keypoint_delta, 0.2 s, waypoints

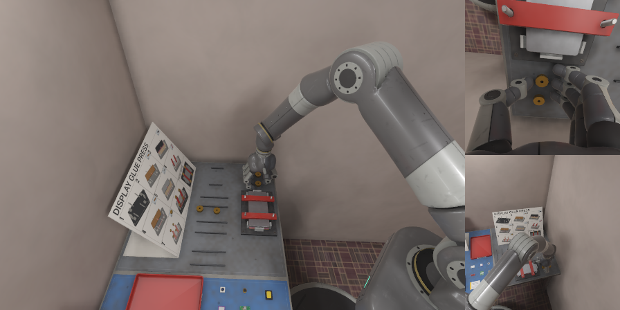R 137 782 640, 0 100 0, -100 0 -1, 36, tips 0 -31 176, 30 28 178, 0 28 178, -30 28 178. Base. Camera 810, 2 70 72, 100 -3 0

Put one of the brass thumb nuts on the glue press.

R500503500493500499509500499t500506500i500495500m500495500r500495500 B499500500
